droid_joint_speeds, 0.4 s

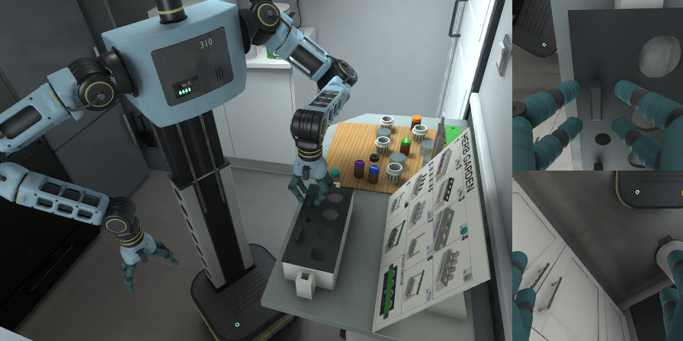R joints -10 84 -50 128 -141 52 149, 212 -320 -6, 0 0 -100, 0 100 0, 112, tips 19 -66 131, 19 66 131, -19 66 131, -19 -66 131. L joints 35 38 -57 115 -129 98 94, 381 121 106, 0 -3 -100, 85 53 -2, 27, tips 19 21 131, 19 -22 131, -19 -21 131, -19 21 130. Torso joints 905. Base. Camera 906 -323 761, -68 38 -62, 57 81 -14

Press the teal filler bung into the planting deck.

[0.00, 0.00, 0.00, 0.00, 0.00, 0.00, 0.00, 0.00, 0.000, 0.000, 0.000, 0.000, 0.000, 0.000, 0.000, 0.000, 0.000, 0.000, 0.000, 0.000, -0.20, 0.79, 0.20, 0.57, 0.31, -0.19, -0.57, 0.66, 0.000, 0.000, 0.000, 0.000, 0.000, 0.000, 0.000, 0.000, 0.000, 0.000, 0.000, 0.003, 0.000, 0.000, 0.000, 0.000]
